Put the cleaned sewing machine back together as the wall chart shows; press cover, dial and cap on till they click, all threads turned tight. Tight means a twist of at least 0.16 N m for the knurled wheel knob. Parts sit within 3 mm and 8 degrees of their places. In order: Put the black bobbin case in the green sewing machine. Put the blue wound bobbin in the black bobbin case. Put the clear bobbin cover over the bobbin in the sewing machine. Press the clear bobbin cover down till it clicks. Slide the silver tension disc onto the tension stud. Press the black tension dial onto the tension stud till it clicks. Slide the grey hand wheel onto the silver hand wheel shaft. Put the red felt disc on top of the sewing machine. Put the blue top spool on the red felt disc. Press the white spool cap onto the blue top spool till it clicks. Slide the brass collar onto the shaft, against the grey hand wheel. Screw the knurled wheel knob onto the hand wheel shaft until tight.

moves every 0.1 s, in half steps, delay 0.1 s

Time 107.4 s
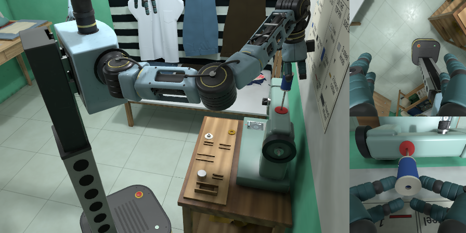C536 R585610436522598496528498596025t519480608i519521609m481511606r481487606e517588395 L461587577500600500547500412112t519566631i519434631m481434631r481566631e389557586

R500530500
R500538500
R497550501
R497560501
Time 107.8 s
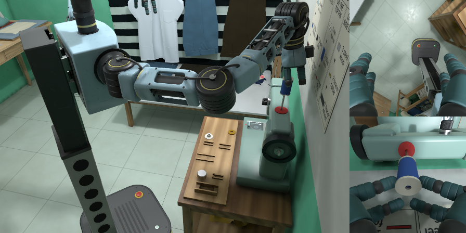C536 R585615437522597496527497596025t519480608i519521609m481511606r481487606e517590394 L461587577500600500547500412112t519566631i519434631m481434631r481566631e389557586

R497568498
R497562498
R498550499
R497530501
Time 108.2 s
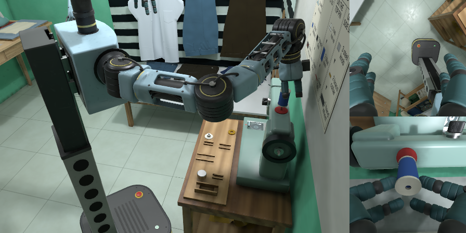C536 R585627437522597496527497596025t519480608i519521609m481511606r481487606e516595391 L461587577500600500547500412112t519566631i519434631m481434631r481566631e389557586

R498514499
hold
hold
hold
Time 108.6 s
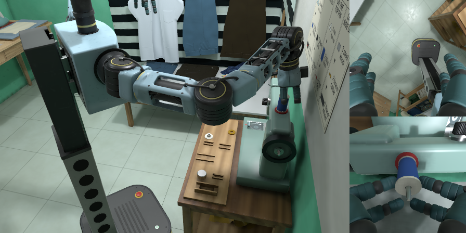C536 R585630437522597497527497596025t519480609i519521609m481511606r481487606e515595391 L461587577500600500547500412112t519566631i519434631m481434631r481566631e389557586

Rt500504499i500492496
Rt500502499i500496498
Rt500500499i500501500
Rt500498500i500502500m500502500r500498500
Rt500496500i500503500m500505500r500495500
Rt500493504i500507504m500513504r500489504
Rm500513505r500489505
R496488500t500497502i500503502m500511505
